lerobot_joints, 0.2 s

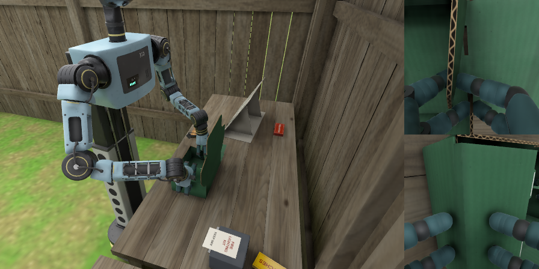R joints 9 33 -37 95 66 -67 -69, 376 -89 72, -5 59 -81, -5 81 59, 31, tips 19 -24 109, 19 23 108, -19 23 108, -19 -24 109. L joints -5 20 -32 106 8 -82 -53, 361 147 38, 17 0 -98, -3 100 0, 0, tips 18 -9 120, 19 -23 130, -19 -7 125, -19 7 125. Torso joints 837. Base. Camera 715 -742 808, -32 76 -56, 92 39 -1
{"right_j1.pos": 9.0, "right_j2.pos": 33.4, "right_j3.pos": -37.4, "right_j4.pos": 95.4, "right_j5.pos": 65.8, "right_j6.pos": -67.1, "right_j7.pos": -68.7, "right_grip.pos": 28, "right_thumb_x.pos": 18.6, "right_thumb_y.pos": -24.1, "right_thumb_z.pos": 109.0, "right_index_x.pos": 18.6, "right_index_y.pos": 23.0, "right_index_z.pos": 108.2, "right_middle_x.pos": -18.6, "right_middle_y.pos": 23.4, "right_middle_z.pos": 108.1, "right_ring_x.pos": -18.6, "right_ring_y.pos": -24.3, "right_ring_z.pos": 108.8, "left_j1.pos": -5.3, "left_j2.pos": 20.3, "left_j3.pos": -32.2, "left_j4.pos": 105.9, "left_j5.pos": 8.2, "left_j6.pos": -82.0, "left_j7.pos": -52.9, "left_grip.pos": 0, "left_thumb_x.pos": 18.1, "left_thumb_y.pos": -9.5, "left_thumb_z.pos": 120.0, "left_index_x.pos": 18.6, "left_index_y.pos": -22.6, "left_index_z.pos": 130.1, "left_middle_x.pos": -18.6, "left_middle_y.pos": -6.6, "left_middle_z.pos": 124.6, "left_ring_x.pos": -18.6, "left_ring_y.pos": 7.2, "left_ring_z.pos": 125.2, "t1.pos": 836.6, "forward.pos": 0.0, "left.pos": 0.0, "turn_left.pos": 0.0}

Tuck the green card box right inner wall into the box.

{"right_j1.pos": 14.2, "right_j2.pos": 28.8, "right_j3.pos": -46.2, "right_j4.pos": 95.2, "right_j5.pos": 45.4, "right_j6.pos": -73.4, "right_j7.pos": -54.1, "right_grip.pos": 29, "right_thumb_x.pos": 18.6, "right_thumb_y.pos": -23.8, "right_thumb_z.pos": 108.5, "right_index_x.pos": 18.6, "right_index_y.pos": 24.7, "right_index_z.pos": 109.7, "right_middle_x.pos": -18.6, "right_middle_y.pos": 24.5, "right_middle_z.pos": 108.8, "right_ring_x.pos": -18.6, "right_ring_y.pos": -24.4, "right_ring_z.pos": 108.9, "left_j1.pos": -5.2, "left_j2.pos": 20.1, "left_j3.pos": -32.4, "left_j4.pos": 105.3, "left_j5.pos": 7.6, "left_j6.pos": -81.8, "left_j7.pos": -52.7, "left_grip.pos": 0, "left_thumb_x.pos": 18.5, "left_thumb_y.pos": -22.1, "left_thumb_z.pos": 108.8, "left_index_x.pos": 18.6, "left_index_y.pos": -1.4, "left_index_z.pos": 122.9, "left_middle_x.pos": -18.6, "left_middle_y.pos": 4.9, "left_middle_z.pos": 118.4, "left_ring_x.pos": -18.6, "left_ring_y.pos": -4.7, "left_ring_z.pos": 118.8, "t1.pos": 835.7, "forward.pos": 0.0, "left.pos": 0.0, "turn_left.pos": 0.0}
